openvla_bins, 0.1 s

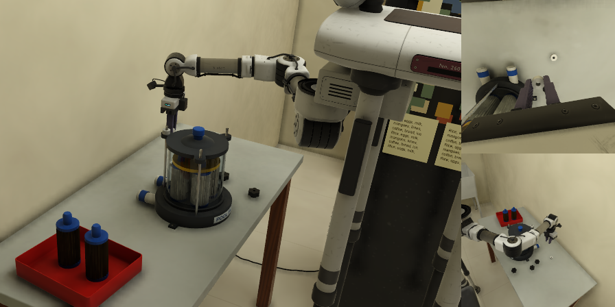R -199 -84 1764, -11 88 45, 22 -42 88, 23. Base. Camera 880, 9 -90 -43

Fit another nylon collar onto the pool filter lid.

148 121 109 129 124 125 0 128 128 128
